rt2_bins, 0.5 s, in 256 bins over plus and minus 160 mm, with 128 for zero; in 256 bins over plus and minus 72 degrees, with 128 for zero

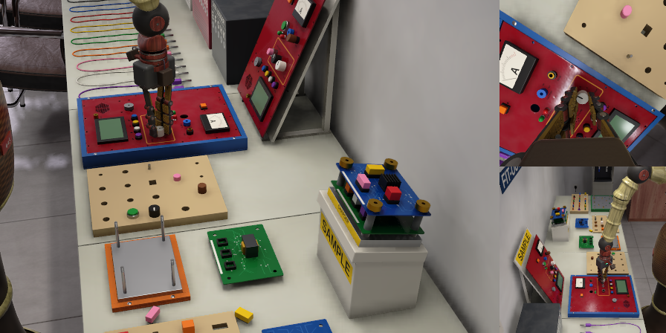R 483 242 881, 0 -1 -100, -65 -76 0, 21. Base. Camera 736 -1279 1744, -2 84 -54, 100 3 1

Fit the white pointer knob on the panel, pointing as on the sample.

0 130 130 133 128 128 128 255 128 128 128
